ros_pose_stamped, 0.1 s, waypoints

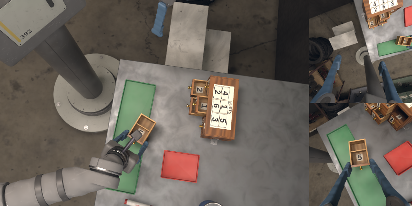R 514 -34 919, -12 44 -89, 97 26 0, 59. L 347 284 1139, 0 0 -100, 19 -98 0, 124. Camera 610 -40 1860, -15 15 -98, 69 72 0
right_pose: {position: {x: 0.5144, y: -0.0344, z: 0.9195}, orientation: {x: -0.591, y: -0.772, z: -0.143, w: 0.184}}
right_gripper: {position: 0.0587}
left_pose: {position: {x: 0.3474, y: 0.2841, z: 1.1390}, orientation: {x: 0.995, y: 0.096, z: 0.000, w: 0.000}}
left_gripper: {position: 0.1240}

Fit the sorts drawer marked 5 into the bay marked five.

right_pose: {position: {x: 0.5144, y: -0.0217, z: 0.9215}, orientation: {x: -0.637, y: -0.736, z: -0.149, w: 0.172}}
right_gripper: {position: 0.0490}
